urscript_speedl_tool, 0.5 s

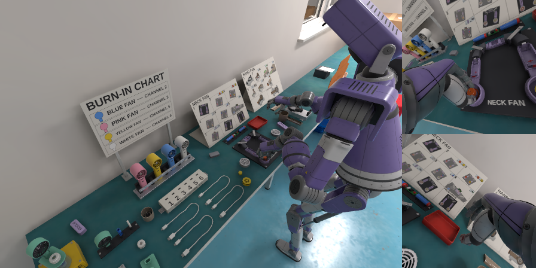R 431 777 1120, -30 91 28, -74 -41 53, 45, tips 15 17 124, 24 77 125, 6 77 125, -10 40 66. L 317 861 790, 0 100 0, 95 0 -32, 16, tips 14 -29 124, 23 -61 126, 6 -59 125, -11 -43 55. Base. Camera 899, -3 65 76, 100 5 0

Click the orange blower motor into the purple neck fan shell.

speedl(in_tool([0.000, 0.000, 0.000, 0.00, 0.00, 0.00]), a=5) # right
rq_move(136) # right
set_thumb([0.000, 0.000, 0.000]) # right
set_index([0.000, 0.000, 0.000]) # right
set_middle([0.000, 0.000, 0.000]) # right
set_ring([0.000, 0.000, 0.000]) # right
speedl(in_tool([0.004, -0.005, -0.019, 0.00, 0.00, -0.02]), a=5) # left
rq_move(144) # left
set_thumb([0.002, 0.022, 0.001]) # left
set_index([0.002, -0.029, -0.001]) # left
set_middle([0.002, -0.025, 0.000]) # left
set_ring([0.002, 0.004, 0.014]) # left
set_base([0.000, 0.000, 0.000])
